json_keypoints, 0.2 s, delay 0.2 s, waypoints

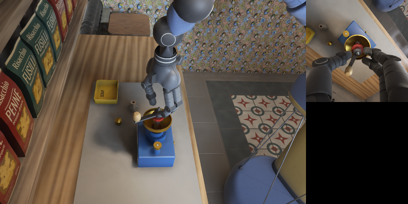R 794 -157 248, 1 0 -100, -39 92 0, 28, tips 0 -26 176, 15 25 178, -15 25 178. Camera 1049 344 843, -29 -63 -72, -93 36 7
{"arm": {"points": [793.4, -157.3, 367.8, 803.5, -179.7, 247.8, 784.6, -135.1, 247.7], "thumb": [0.0, -25.9, 176.3], "index": [15.2, 25.3, 178.0], "middle": [-15.2, 24.8, 177.6]}}

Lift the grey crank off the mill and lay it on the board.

{"arm": {"points": [793.3, -157.5, 357.8, 803.6, -179.6, 237.8, 784.6, -134.9, 237.7], "thumb": [0.0, -26.0, 176.2], "middle": [-15.2, 24.1, 177.5]}}
